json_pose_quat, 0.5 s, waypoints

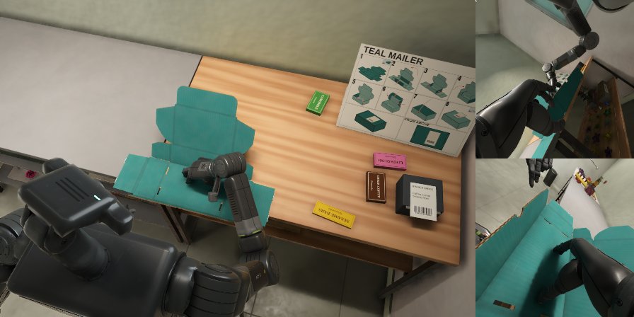R 396 -28 795, 5 2 -100, 6 100 3, 95, tips 16 -10 124, 24 99 126, 7 101 125, -10 42 59, -22 41 53. L 223 180 825, 54 -55 -63, -14 68 -72, 51, tips 15 -19 124, 24 -104 125, 6 -66 125, -10 -40 66, -22 -39 60. Base. Camera -88 -335 1969, 45 16 -88, 28 -96 -4
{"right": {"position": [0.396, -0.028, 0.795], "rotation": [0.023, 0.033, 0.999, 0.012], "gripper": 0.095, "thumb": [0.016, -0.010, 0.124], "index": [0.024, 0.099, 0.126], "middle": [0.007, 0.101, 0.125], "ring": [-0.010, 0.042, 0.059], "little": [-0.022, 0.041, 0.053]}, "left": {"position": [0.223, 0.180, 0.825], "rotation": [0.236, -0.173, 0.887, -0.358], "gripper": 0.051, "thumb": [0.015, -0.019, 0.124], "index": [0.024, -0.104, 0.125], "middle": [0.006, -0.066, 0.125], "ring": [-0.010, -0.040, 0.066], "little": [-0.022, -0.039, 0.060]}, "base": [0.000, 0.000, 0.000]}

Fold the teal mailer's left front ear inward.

{"right": {"position": [0.394, -0.029, 0.781], "rotation": [0.018, 0.032, 0.999, 0.006], "gripper": 0.080, "thumb": [0.015, -0.002, 0.126], "index": [0.024, 0.100, 0.126], "middle": [0.006, 0.102, 0.126]}, "left": {"position": [0.233, 0.174, 0.821], "rotation": [0.275, -0.163, 0.867, -0.382], "gripper": 0.042, "thumb": [0.015, -0.024, 0.124], "middle": [0.006, -0.056, 0.126], "little": [-0.021, -0.040, 0.060]}}
